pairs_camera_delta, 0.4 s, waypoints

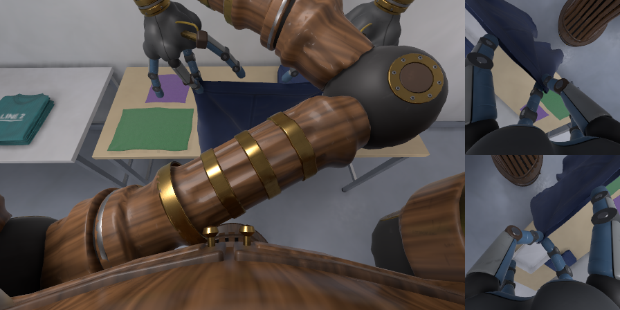R 261 -195 508, -17 47 87, -3 -88 47, 0, tips 0 -11 173, 122 0 175, 1 9 172, -116 0 177. L -91 -190 496, 26 44 86, 3 88 -47, 0, tips 0 11 183, 116 0 177, 0 -8 183, -116 0 177. Base. Camera 1705, 0 -47 -88

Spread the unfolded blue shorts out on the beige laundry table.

R: position x=+0 y=+1 z=-1 thumb thumb_x=+0 thumb_y=+18 thumb_z=-13 index index_x=+0 index_y=+0 index_z=-1 middle middle_x=-1 middle_y=-25 middle_z=-20 ring ring_x=+0 ring_y=+0 ring_z=+0 | L: position x=+0 y=+1 z=-1 rotation rx=-0.1 ry=+0.0 rz=+0.0 thumb thumb_x=+0 thumb_y=-39 thumb_z=-28 index index_x=+0 index_y=+0 index_z=+0 middle middle_x=+0 middle_y=+52 middle_z=-41 ring ring_x=+0 ring_y=+0 ring_z=+0 | base forward=+0 left=+0 turn_left=+0.0
